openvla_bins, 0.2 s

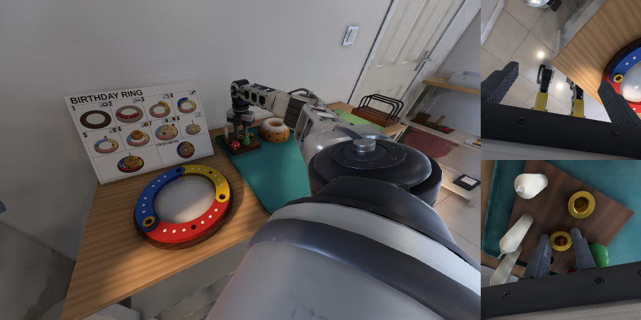R 1 -108 737, 0 76 65, 91 26 -31, 28. L -399 98 198, 0 77 64, 58 -52 62, 110. Base. Head -54 40. Camera 437, 0 -77 -64

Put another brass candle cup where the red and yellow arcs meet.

128 124 125 128 128 128 46 128 128 128 128 128 128 255 128 128 128 128 128
